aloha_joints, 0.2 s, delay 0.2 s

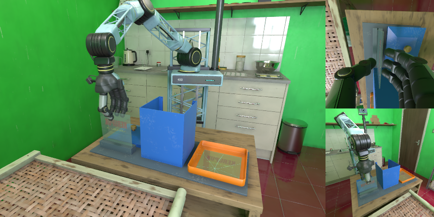R joints 43 54 36 71 -30 71 -167, 785 -314 182, -12 4 -99, -95 30 13, 17, tips 0 -21 176, 30 20 178, 0 19 178, -30 17 178. Torso joints 502. Camera 1532 -20 470, -94 -11 -33, -12 99 0
[0.746, 0.950, 0.635, 1.245, -0.532, 1.246, -2.921, 0.11, 0.000, -0.021, 0.176, 0.030, 0.020, 0.178, 0.000, 0.019, 0.178, -0.030, 0.017, 0.178, 0.502]

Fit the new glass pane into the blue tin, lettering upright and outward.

[0.746, 0.956, 0.632, 1.250, -0.535, 1.233, -2.919, 0.02, 0.000, -0.014, 0.176, 0.030, 0.014, 0.178, 0.000, 0.011, 0.178, -0.030, 0.007, 0.177, 0.502]
